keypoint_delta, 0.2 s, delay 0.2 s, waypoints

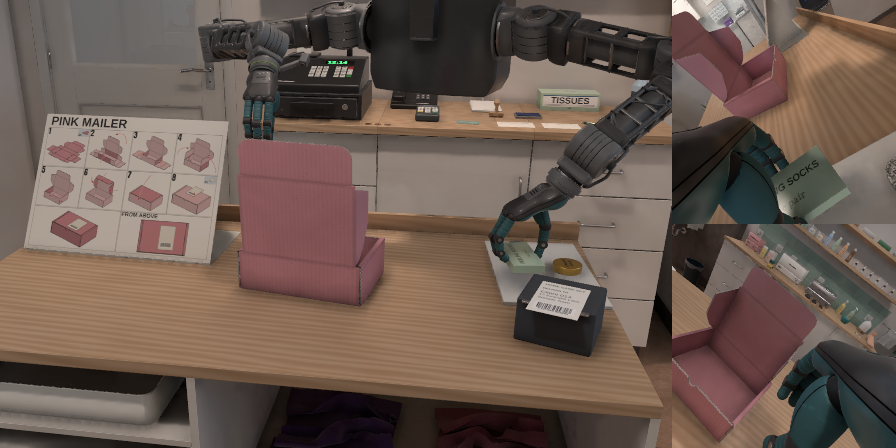R -140 306 1355, -1 99 -14, -7 -14 -99, 40, tips 15 19 124, 21 74 125, 4 75 125, -13 75 121. L 345 477 1166, 1 100 0, 100 -1 -1, 52, tips 16 -13 124, 21 -80 126, 4 -80 125, -13 -80 121. Base. Camera 547, 0 34 94, 100 0 0

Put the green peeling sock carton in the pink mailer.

R499500500501500505500499496t500500500i500500500m499500500r500500500 L416477529483500510515500490t499478496i500512499m500508499r500503500 B500500500
